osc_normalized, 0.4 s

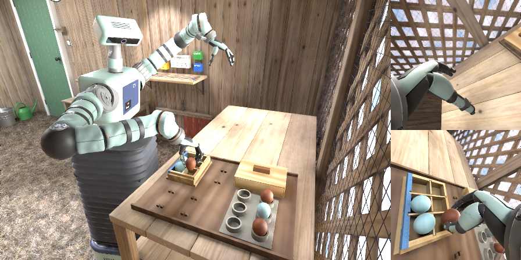R 452 -273 91, 0 -2 -100, 88 48 -1, 33, tips 13 15 104, 18 60 105, 3 61 106. L 544 110 387, 0 1 -100, -100 0 0, 81, tips 13 10 103, 18 -89 104, 3 -90 105. Base. Camera 580 -972 550, -14 90 -42, 99 14 -2

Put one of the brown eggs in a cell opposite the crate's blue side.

[0.005, 0.005, -0.024, -0.027, 0.000, -0.001, 0.54, 0.000, 0.000, 0.000, -0.004, 0.007, 0.002, 0.000, 0.000, 0.000, 0.000, 0.000, 0.000, 0.000, 0.000, 0.000, -1.00, 0.000, 0.000, 0.000, 0.000, 0.000, 0.000, 0.000, 0.000, 0.000, 0.000, 0.000, 0.000]
